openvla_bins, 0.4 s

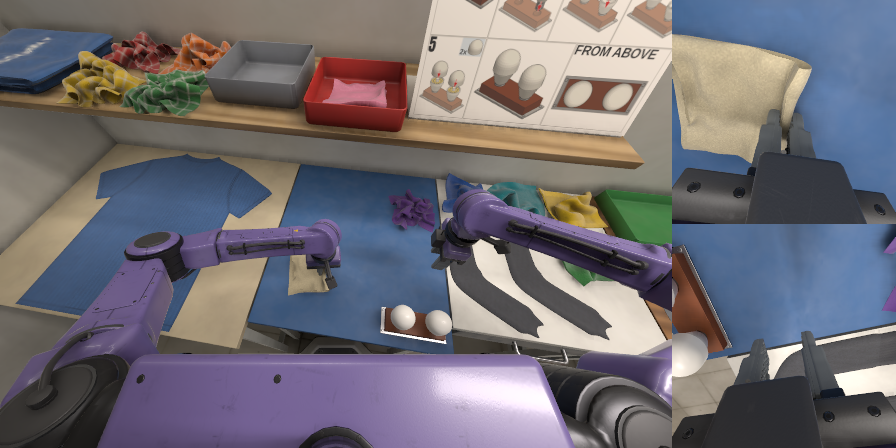R 275 92 604, 0 54 84, 20 -83 53, 36. L -40 146 712, -4 54 84, 100 -5 8, 11. Base. Head 0 57. Camera 696, 0 -54 -84

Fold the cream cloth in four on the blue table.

128 128 128 128 128 128 98 119 115 107 128 139 131 21 128 128 128 128 128
